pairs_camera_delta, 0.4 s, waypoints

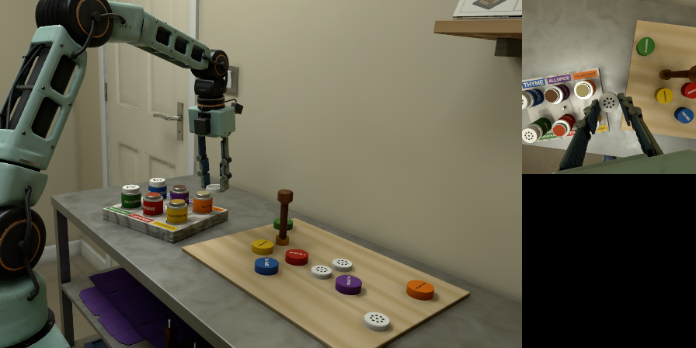R -113 16 1154, 1 94 34, 88 15 -44, 42. Base. Camera 450, 5 -97 -25

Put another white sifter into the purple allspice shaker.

position x=-72 y=-25 z=+67 rotation rx=+0.4 ry=-4.7 rz=-1.0 grip=-14
